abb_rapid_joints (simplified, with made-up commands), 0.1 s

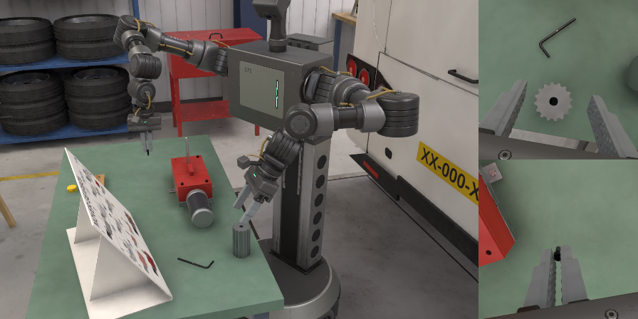R joints 116 26 -115 111 -70 17 -61, 502 -195 965, 0 0 -100, 80 -60 0, 8. L joints 111 62 -109 116 -56 -5 -67, 563 340 976, 46 -27 -85, -50 -87 0, 65. Torso joints 689. Base. Camera 1262 1070 1633, -62 -65 -45, -72 69 -1
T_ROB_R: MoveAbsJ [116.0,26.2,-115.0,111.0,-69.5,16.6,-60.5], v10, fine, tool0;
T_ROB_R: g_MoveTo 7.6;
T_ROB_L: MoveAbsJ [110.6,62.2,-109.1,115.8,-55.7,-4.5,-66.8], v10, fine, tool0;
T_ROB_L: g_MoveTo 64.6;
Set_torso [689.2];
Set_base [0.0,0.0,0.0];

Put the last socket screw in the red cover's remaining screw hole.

T_ROB_R: MoveAbsJ [116.4,23.4,-111.2,118.8,-69.3,16.1,-53.4], v400, fine, tool0;
T_ROB_R: g_MoveTo 0.0;
T_ROB_L: MoveAbsJ [110.7,62.3,-109.1,115.8,-55.7,-4.5,-66.8], v10, fine, tool0;
